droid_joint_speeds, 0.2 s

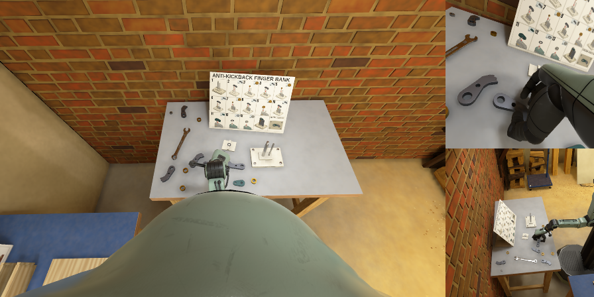R joints -8 -8 110 -6 -65 33, 527 73 857, 4 23 -97, 94 -33 -4, 17, tips 22 31 129, 23 82 130, 8 52 89, -13 48 80. Torso joints 743. Base. Camera 99 4 1709, 53 3 -85, 5 -100 0

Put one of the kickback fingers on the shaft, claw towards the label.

[-0.03, 0.02, -0.17, -0.03, 0.15, 0.05, 0.85, 0.000, 0.000, 0.000, 0.000, 0.000, 0.000, 0.000, 0.000, 0.000, 0.000, 0.000, 0.000, 0.000, 0.000, 0.000, 0.00]
